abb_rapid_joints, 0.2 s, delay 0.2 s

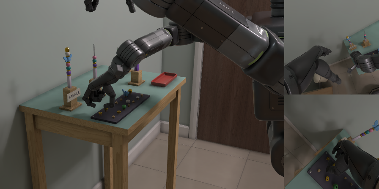R joints 90 22 -93 92 -132 71 -108, 581 -27 24, 0 0 -100, 99 11 0, 15, tips 17 26 107, 18 68 108, 7 44 74, -10 40 66, -21 39 60. L joints 131 24 -82 90 87 -96 66, 502 55 377, 0 0 -100, -100 0 0, 96, tips 15 12 123, 21 -106 124, 4 -106 125, -13 -107 122, -28 -104 102. Torso joints 205. Camera 155 1012 507, 24 -90 -36, -96 -26 1
T_ROB_R: MoveAbsJ [90.4,22.3,-92.7,92.0,-131.9,70.6,-108.3], vmax, fine, tool0;
T_ROB_R: g_MoveTo 14.8;
T_ROB_R: Set_thumb [17.3,25.8,106.7];
T_ROB_R: Set_index [17.6,67.7,107.7];
T_ROB_R: Set_middle [6.7,43.5,74.4];
T_ROB_R: Set_ring [-10.2,40.1,66.1];
T_ROB_R: Set_little [-21.3,39.4,59.8];
T_ROB_L: MoveAbsJ [131.3,23.7,-82.4,90.3,87.0,-96.4,66.3], vmax, fine, tool0;
T_ROB_L: g_MoveTo 96.0;
T_ROB_L: Set_thumb [15.0,12.0,123.1];
T_ROB_L: Set_index [21.1,-105.6,124.2];
T_ROB_L: Set_middle [4.0,-106.2,125.3];
T_ROB_L: Set_ring [-12.5,-106.9,121.5];
T_ROB_L: Set_little [-28.1,-104.4,102.2];
Set_torso [204.8];

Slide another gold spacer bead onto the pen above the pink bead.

T_ROB_R: MoveAbsJ [89.8,22.2,-93.0,91.8,-132.7,70.1,-107.9], vmax, fine, tool0;
T_ROB_R: g_MoveTo 14.3;
T_ROB_R: Set_thumb [17.3,26.8,106.2];
T_ROB_R: Set_index [17.6,66.7,107.1];
T_ROB_R: Set_middle [6.7,43.5,73.6];
T_ROB_R: Set_ring [-10.2,40.1,65.5];
T_ROB_R: Set_little [-21.0,39.4,59.9];
